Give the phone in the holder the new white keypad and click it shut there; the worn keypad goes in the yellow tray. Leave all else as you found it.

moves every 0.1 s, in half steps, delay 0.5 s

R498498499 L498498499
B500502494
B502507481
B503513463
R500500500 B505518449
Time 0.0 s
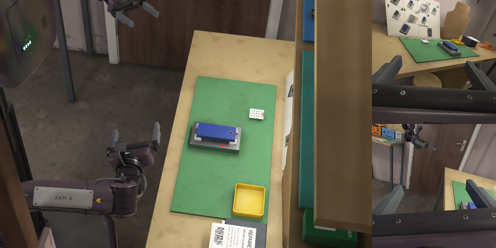C547 R473800520506507600595468497110e400769443 L473805647573507432434481428110e384741650

B506521442
B506521442
B504518449
B503513461
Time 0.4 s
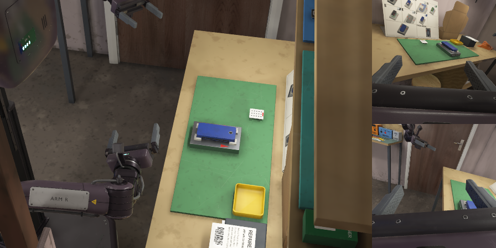C547 R473799518510507599595468493110e398769444 L478805645570507429431481430110e388741651

B502507478
hold
hold
hold
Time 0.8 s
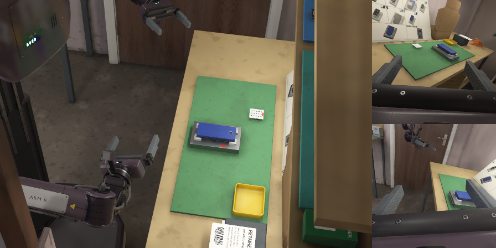C547 R474800510527507596592468477110e386769449 L501806635556507418420481443110e411741656

hold
hold
hold
hold
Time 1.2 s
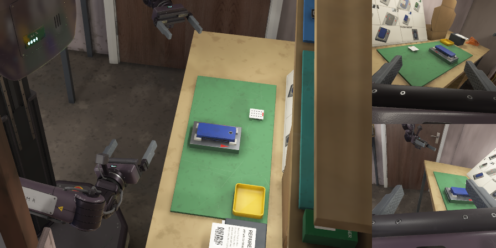C547 R473799507532507594591468472110e381769452 L507805629552507415417481448110e422740656

hold
hold
L496498499
L503502488501498502460
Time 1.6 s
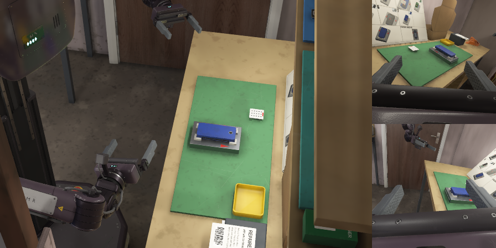C547 R473800507532507595591468472110e381769452 L507805630552507415417481448110e422741656

L511508470507496506460
L518512445511494512460
L527516422514490517500
L532518411518488518461
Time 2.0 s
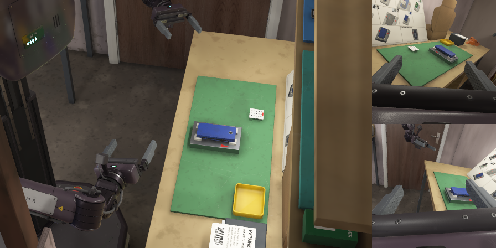C547 R473799507532507595591468472110e381769452 L507805630552507415417481448110e422741656

L533518410519486520500
L533516410519484520500e474538461
L531514409521484521500e484538462
L529512408521484521500
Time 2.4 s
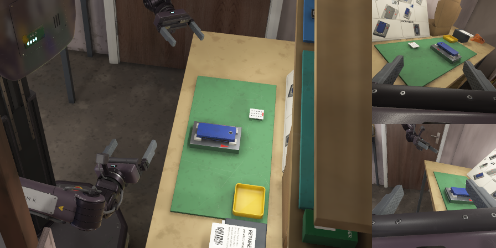C547 R473800507532507595591468472110e381769452 L511808621554516417420478444098e417744653

L527510408521482521500
L525510409520482523500
L521510413520480523500
L520508418523480521500
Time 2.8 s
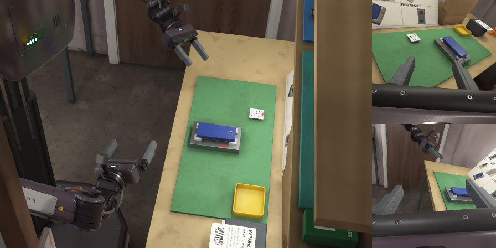C547 R473800507532507595591468472110e381769452 L519812600559535427431475432066e410752645

L516506423523480519500e546548464
L513508427522480519500e551550454
L510510432522478519500
L505510439522478519500
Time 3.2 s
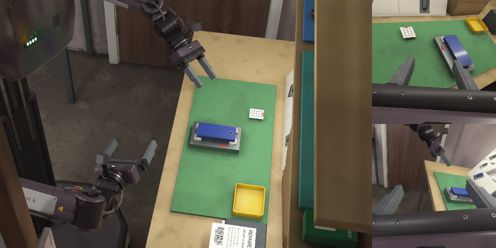C547 R473800507532507595591468472110e381769453 L525815580560555442445476420066e411760639

L502512444522478519500
L500512452522480517500
L496512463518482516500
L495512476515486513500
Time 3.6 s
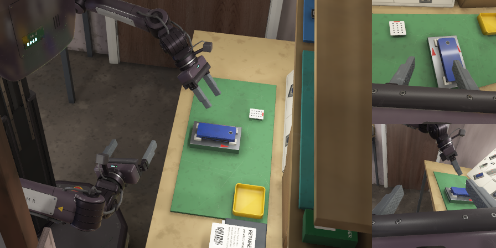C547 R473800507532507595591468472110e381769452 L530817562558572462461483409066e421770631

L494508484510490507500
L496504493505494504500
hold
hold
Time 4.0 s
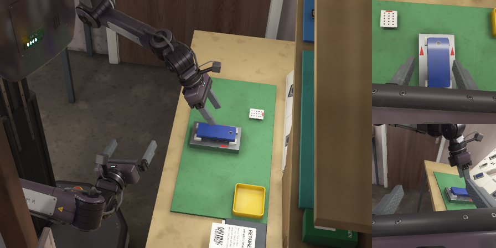C547 R473800507532507595591468472110e381769452 L530819550551584484478494403066e435777622

hold
hold
hold
hold
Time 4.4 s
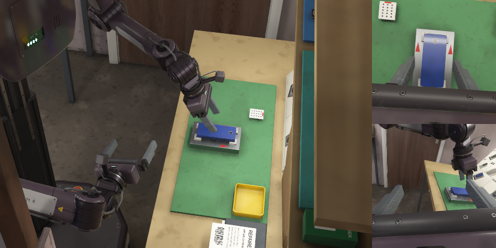C547 R473800507532507595591468472110e381769453 L530821547547588493485500401066e444778620

L498498501
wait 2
L504512499
L513530498
L513538498
L506540500502500501500
L502530501
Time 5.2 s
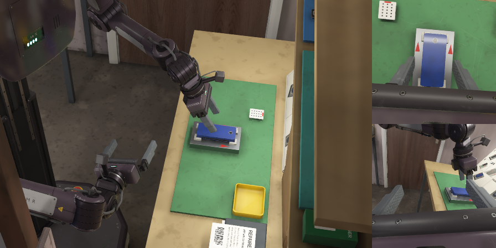C547 R473800507532507595591468472110e381769453 L530821547547588492485500401066e444778619

L500518500
hold
L496500501
hold
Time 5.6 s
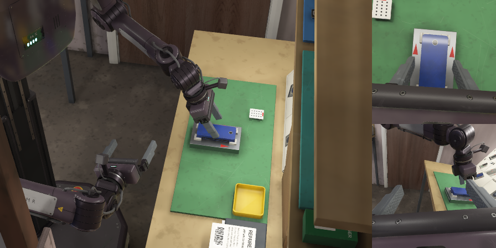C547 R473800507532507595591468472110e381769453 L532828547547588493485500401066e447778619

L498500501500500500476
hold
hold
hold
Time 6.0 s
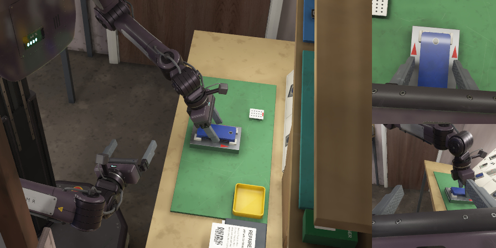C547 R473800507532507595591468472110e381769453 L533832546547588493485501401066e449777620

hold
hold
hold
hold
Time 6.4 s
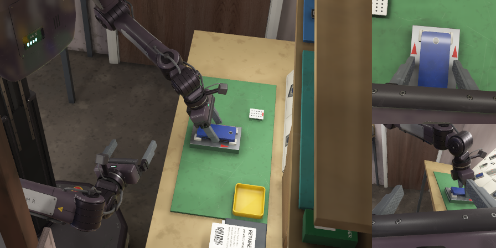C547 R473800507532507595591468472110e381769453 L533832547547588493485501401059e449777620

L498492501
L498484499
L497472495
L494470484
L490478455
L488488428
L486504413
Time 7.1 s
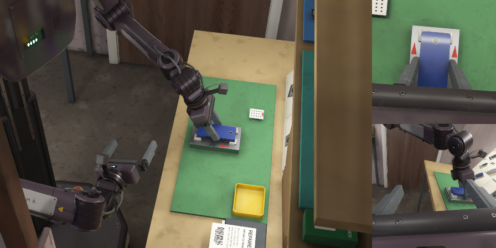C547 R473800507532507595591468472110e381769453 L533831546547588493485501401051e449777620

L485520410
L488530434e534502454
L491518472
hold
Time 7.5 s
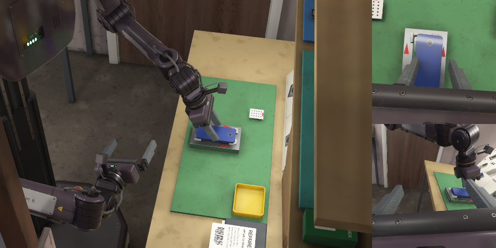C547 R473799507532507595591468472110e381769453 L531826539547588493485500401051e451778618

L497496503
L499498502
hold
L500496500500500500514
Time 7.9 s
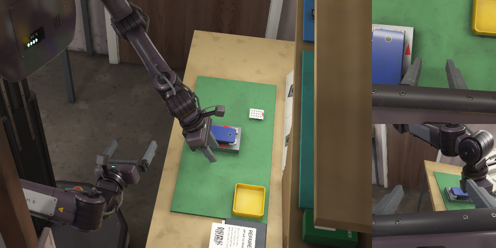C547 R473800507532507595591468472110e381769453 L529831523547588494485501401042e462778608

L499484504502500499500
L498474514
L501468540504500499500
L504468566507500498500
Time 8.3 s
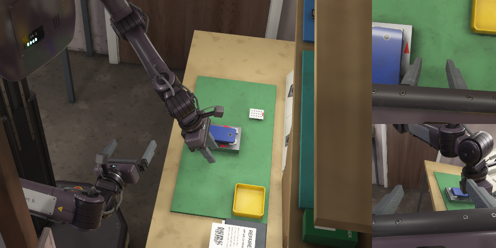C547 R473800507532507595591468472110e381769453 L529831523547588493485501401042e462778608

L507480575507500498500
L506494573
L505502554504500499500
L503504532505500497500
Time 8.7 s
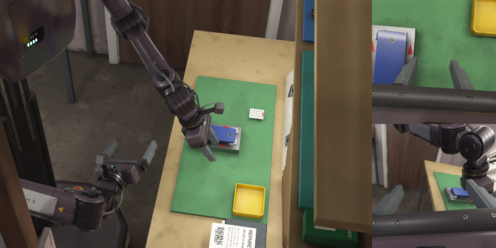C547 R473800507532507595591468472110e381769453 L529827525548588495485502401056e462777609

L502502515
hold
hold
hold
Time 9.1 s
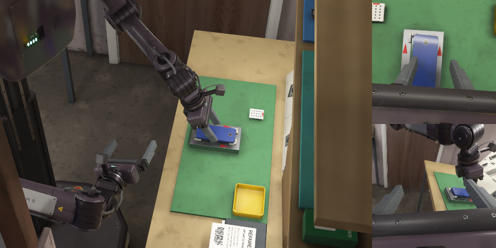C547 R473800507532507595591468472110e381769453 L531824541548588498485506401056e456776618

L500510500504500499500
L504520501507500498500
L506524502
L501522502
L497516503
